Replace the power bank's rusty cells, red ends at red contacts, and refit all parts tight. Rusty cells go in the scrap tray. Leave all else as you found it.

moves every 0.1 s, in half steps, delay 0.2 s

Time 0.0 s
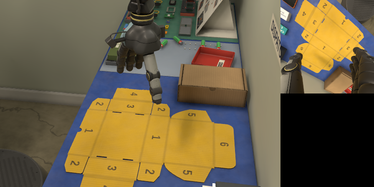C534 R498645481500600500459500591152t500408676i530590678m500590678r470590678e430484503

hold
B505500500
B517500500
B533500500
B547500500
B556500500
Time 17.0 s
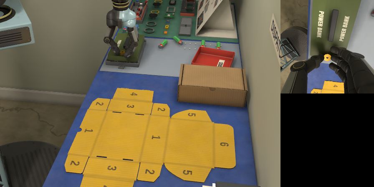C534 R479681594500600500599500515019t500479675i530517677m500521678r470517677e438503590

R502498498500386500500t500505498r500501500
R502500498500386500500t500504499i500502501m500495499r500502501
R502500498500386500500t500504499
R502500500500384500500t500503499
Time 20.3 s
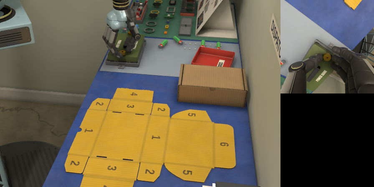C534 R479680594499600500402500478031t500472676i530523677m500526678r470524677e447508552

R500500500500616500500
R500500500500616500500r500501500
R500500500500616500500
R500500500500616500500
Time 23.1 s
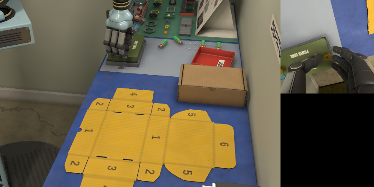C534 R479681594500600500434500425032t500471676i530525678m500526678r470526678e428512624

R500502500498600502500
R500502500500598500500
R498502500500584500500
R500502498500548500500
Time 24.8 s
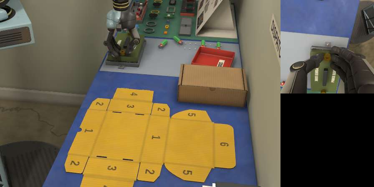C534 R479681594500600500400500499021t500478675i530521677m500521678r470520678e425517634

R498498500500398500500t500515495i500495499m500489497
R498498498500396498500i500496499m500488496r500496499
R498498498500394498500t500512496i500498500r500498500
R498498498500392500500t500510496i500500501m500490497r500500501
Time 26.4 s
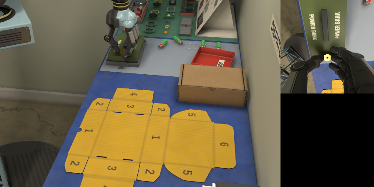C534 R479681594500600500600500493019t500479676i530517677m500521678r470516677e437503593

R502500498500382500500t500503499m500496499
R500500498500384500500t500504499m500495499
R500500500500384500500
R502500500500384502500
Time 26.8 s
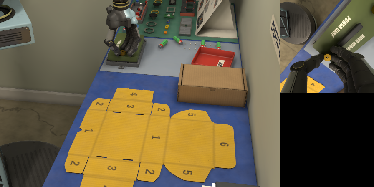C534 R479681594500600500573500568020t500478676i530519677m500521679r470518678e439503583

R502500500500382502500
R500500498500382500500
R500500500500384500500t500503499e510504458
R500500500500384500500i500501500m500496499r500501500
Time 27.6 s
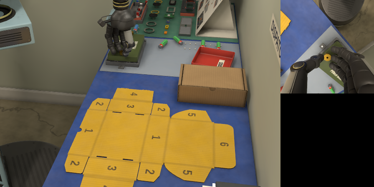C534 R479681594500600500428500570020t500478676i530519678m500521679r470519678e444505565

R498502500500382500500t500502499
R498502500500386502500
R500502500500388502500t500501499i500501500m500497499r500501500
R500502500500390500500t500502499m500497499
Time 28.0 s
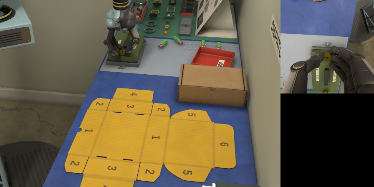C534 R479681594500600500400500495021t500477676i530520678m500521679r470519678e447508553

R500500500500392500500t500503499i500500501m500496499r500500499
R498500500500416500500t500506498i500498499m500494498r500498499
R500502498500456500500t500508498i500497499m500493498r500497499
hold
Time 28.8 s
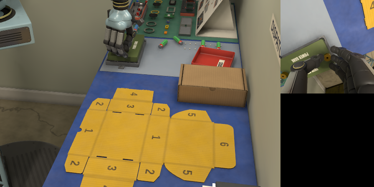C534 R479681594500600500439500421019t500478676i530518677m500521679r470517677e450512541

R498500500500504500500t500499500i500501500m500501500r500501500
R500498500
R500498500500512500500t500499500i500502500m500501500r500502500
R500498500500544500500i500502500m500501500r500502500
R500498500500582500500t500497500i500504500m500503500r500504500
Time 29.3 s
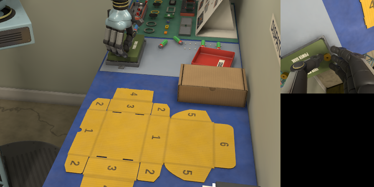C534 R479680594500600500437500422022t500477676i530518677m500522679r470517677e450512542

R500498500500604500500t500495499i500505500m500505499r500506500
R500496500500610500500t500494499i500505501m500503499r500506501
R500498500502612500500t500497500i500504501
R500498502500614500500t500499500r500503501
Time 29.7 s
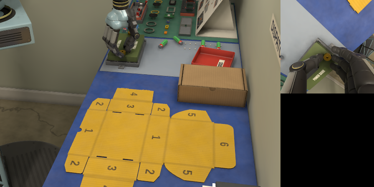C534 R479680594500600500405500467029t500473676i530523677m500526678r470522677e447508551

R500500500500616500500
R502498500500616500500
R500500498500618500500
R500500500500616500500e486488559
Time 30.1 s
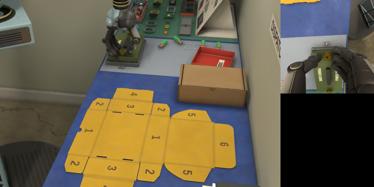C534 R479680594500600500411500545032t500471676i530525678m500526678r470525678e444505562

R500500502500616500500
R500500502500616500500
R498500498500616500500
R500500498500616500500
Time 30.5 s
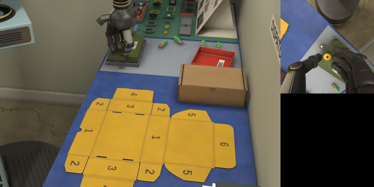C534 R479680594500600500471500596032t500471676i530525678m500526678r470526678e442503573

R500500500500616500500
R500500502500616502500
R500500500500616502500
R500500500500616500500
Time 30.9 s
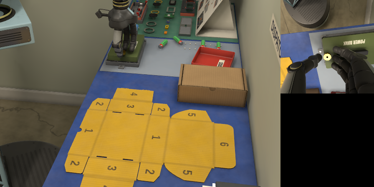C534 R479680594500600500550500587032t500471676i530525678m500526678r470526678e439503581

R500500500500616500500
R498500500500616500500
R500500498500616500500
R500500500500616500500
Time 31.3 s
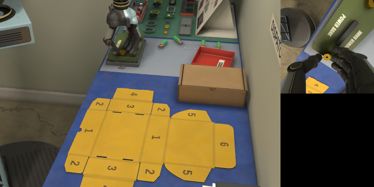C534 R479680594500600500597500523032t500471676i530525678m500526678r470526678e437503590

R500500500500616500500e482508559
R500500500500616500500
R498500500500616502500
R500500500498616502500
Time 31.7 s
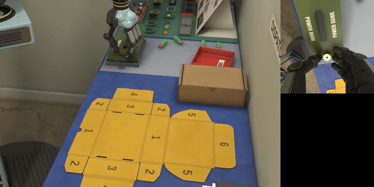C534 R479680594500600501584500445032t500471676i530525678m500526678r470526678e434504600

R500500500498616500500
R500500502498616500500
R498502500500614500500
R500502498500612500500
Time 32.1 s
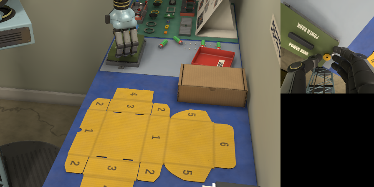C534 R479680594500600500518500402032t500471676i530525678m500526678r470526678e431507612

R500502500500610500500
R500500500500608500500
R500502500500606500500
R500502498498604502500
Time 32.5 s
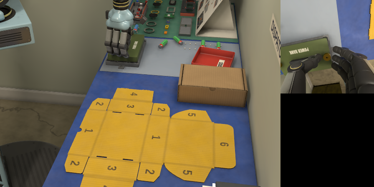C534 R479680594500600500443500418032t500471676i530525678m500526678r470526678e428511622

R500502500500602502500
R500502500500600500500
R500502498500596500500
R500502500500570500500e490526540
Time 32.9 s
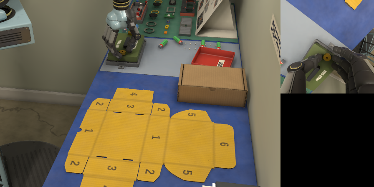C534 R479680594500600500403500476032t500471676i530525678m500526678r470526678e425516632

R500502502500534500500
hold
hold
hold
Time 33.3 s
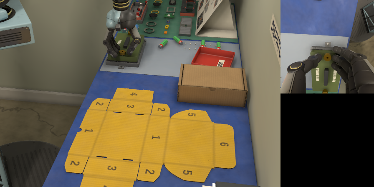C534 R479681594500600500401500516032t500471676i530525678m500526678r470526678e424519638

R500500500500498500500t500502500i500498500m500498500r500498500
R500500498500496500500t500505500i500496500m500495500r500495500
R500500498500496500500i500496500
R500500500500490500500t500505500i500496500m500495500r500495500
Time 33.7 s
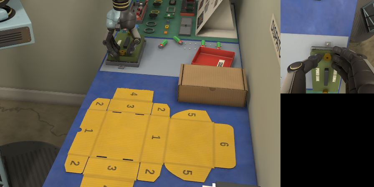C534 R479681594500600500401500515030t500472676i530525678m500525678r470525678e424519637

R500500500500460500500t500501500i500499500m500499500r500499500
R500500500500426500500t500505498i500498499m500497499r500498499
R500500500500404500500t500511496i500496498m500495498r500496498
R500498500500400500500t500514495i500494498m500493497r500494498
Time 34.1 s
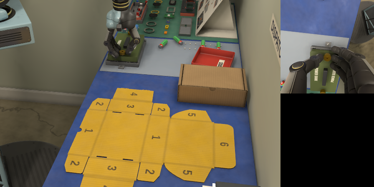C534 R479681594500600500400500497023t500476676i530521678m500522678r470520678e425517634

R500498500500398500500t500512495
R500498498500396500500t500512496i500495499m500490497r500496499
R498498498500394498500m500489497r500497499
R498498498500392498500
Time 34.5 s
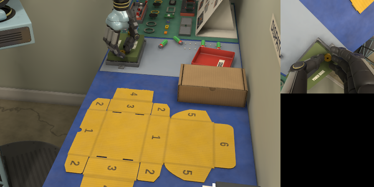C534 R479681594499600500425500433019t500480674i530516676m500522678r470515676e428512624

R498498498500388500500t500510496i500499500r500499500
R500498498500386500500t500509497i500500501m500490498r500500501
R500498496500384500500t500507498i500501501m500492498r500501501
R500498496500384500500t500506498i500502501m500493498r500502501
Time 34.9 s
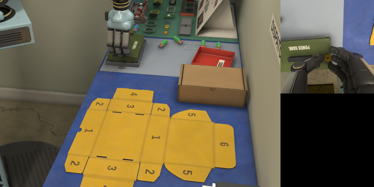C534 R479681594500600500492500400019t500480675i530513675m500522678r470513675e431508613

R502500498500384500500t500505499i500503501r500502501
R502500498502384500500t500503499i500503501m500495499r500503501
R500498498502382500500t500502499i500503501m500496499r500503501
R502498498500382500500i500503501r500503501
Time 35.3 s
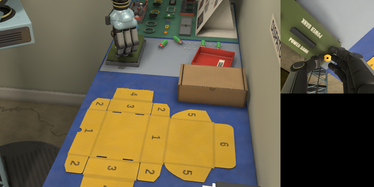C534 R479681594500600499566500425020t500478676i530515677m500521678r470515677e434505602

R500500498500382500500t500502500m500497499
R500500500500384500500t500503499
R500500498500384500500t500504499i500500499m500496499
R500500498500384500500
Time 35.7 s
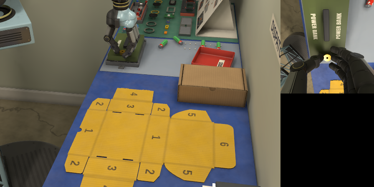C534 R479681594500600500600500497021t500477676i530518678m500521679r470518678e437503591

R500500500500382500500
R500500500500382500500
R500500500500384500500t500505498r500499499
R500500500500384500500i500499500m500495498
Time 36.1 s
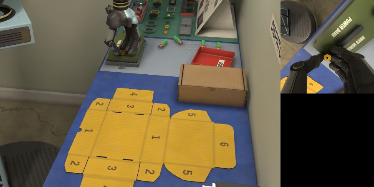C534 R479681594500600500570500571021t500477676i530518677m500521679r470518678e439503583

R502500500500384500500e512504457
R502500500500384500500t500506498m500494498r500499500
R500500500500384500500t500507498i500498500r500499500
R500500500500384500500t500508498m500493498r500498500
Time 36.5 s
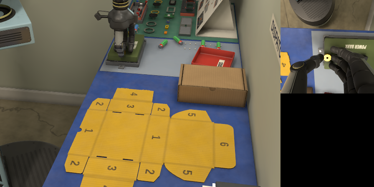C534 R479681594500600500497500600020t500478676i530517677m500521678r470517677e442503574

R500500500500384500500
R500500500500384500500t500505498m500493498
R500500500500384500500t500503499i500501500m500494498r500501500
R500500500500384500500t500502500i500502501m500495499r500502501e516514449
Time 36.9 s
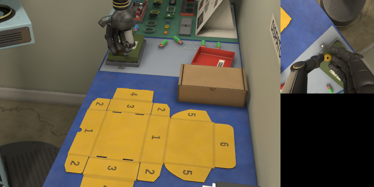C534 R479681594500600500426500567020t500479675i530516677m500522679r470515677e444505564

R498502500500384500500t500501500
R498502500500386500500t500501500i500502501m500496499r500502501
R500500500500388500500t500501500
R500500500500390500500i500502500r500502500
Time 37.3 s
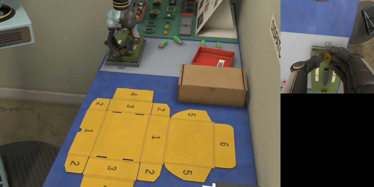C534 R479681594500600500400500492020t500478676i530517677m500522679r470517678e447508553

R500500500500394500500t500501499m500497499
R498498500500424500500
R500494500500462500500
R500490500t500503499
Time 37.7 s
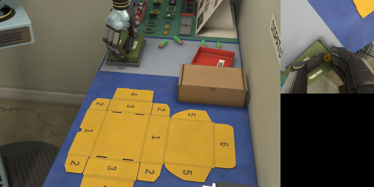C534 R479681594500600500432500426021t500477676i530519678m500522679r470518678e450512542

R500488500t500506499i500498500m500495499r500498500
R498490500t500508497i500497499m500494498r500497499
Rt500507498
R500498500t500505499i500498500
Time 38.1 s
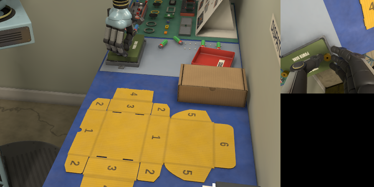C534 R479679594500600500439500421020t500478676i530518678m500522679r470518678e448511541

Rt500502499i500500501m500494498r500500501
Rt500501500i500501501r500501501
Rm500495499r500502501
Rt500501500i500501500
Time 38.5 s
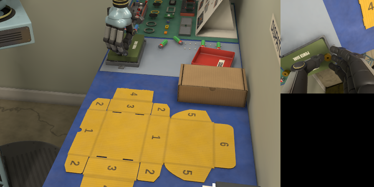C534 R479678594500600500439500421020t500479676i530517678m500522679r470516677e448511541

Rt500501500m500496499
Ri500501500
Ri500501500
hold
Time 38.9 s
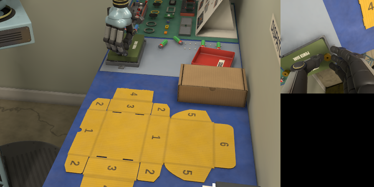C534 R479678594500600500439500421021t500477676i530518678m500522679r470518678e448511541

hold
R500482498500510500500t500501499m500497499
R500466494500524500500r500501500
R499466488500558500500
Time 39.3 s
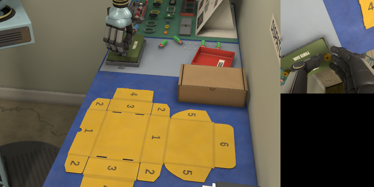C534 R479678594500600500437500422021t500477676i530518678m500522679r470518678e447510541

R499484482500588502500
R501496478500606502500t500502500m500496499
R501500476500610500500t500504499i500499500r500499500
R499498476500612500500m500495499
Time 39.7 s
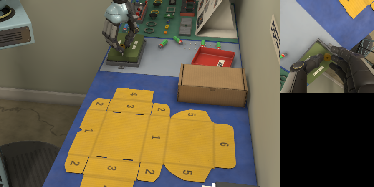C534 R479673591499600500407499464021t500477676i530518678m500522679r470519678e441505545

R501498476500612500500m500496499
R501500476498612500500t500503499
R501500476498612500500t500502500i500501500
R499500476500612500500
